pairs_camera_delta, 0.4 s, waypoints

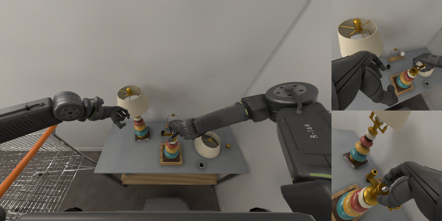R 40 124 617, 0 67 75, -39 -69 61, 25, tips 12 19 104, 20 56 106, 6 57 106, -8 33 56, -18 33 50. L -161 50 472, 64 67 37, -3 50 -86, 23, tips 13 -15 91, 14 -64 91, 5 -37 63, -8 -33 55, -18 -33 50. Base. Head 0 48. Camera 856, 0 -67 -74

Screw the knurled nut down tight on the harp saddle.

R: position x=-2 y=+1 z=+1 rotation rx=-1.1 ry=+27.2 rz=+30.6 grip=-18 thumb thumb_x=+2 thumb_y=+15 thumb_z=-3 index index_x=-1 index_y=-7 index_z=-2 middle middle_x=-1 middle_y=-6 middle_z=-3 ring ring_x=+0 ring_y=+0 ring_z=-3 little little_x=+1 little_y=+0 little_z=-3 | L: position x=-1 y=+0 z=+0 rotation rx=+0.3 ry=+0.4 rz=+0.7 grip=+1 thumb thumb_x=+0 thumb_y=+0 thumb_z=+0 index index_x=+0 index_y=-1 index_z=+1 middle middle_x=+0 middle_y=+0 middle_z=+0 ring ring_x=+0 ring_y=+0 ring_z=+0 little little_x=+0 little_y=+0 little_z=+0 | base forward=+0 left=+1 turn_left=+0.0
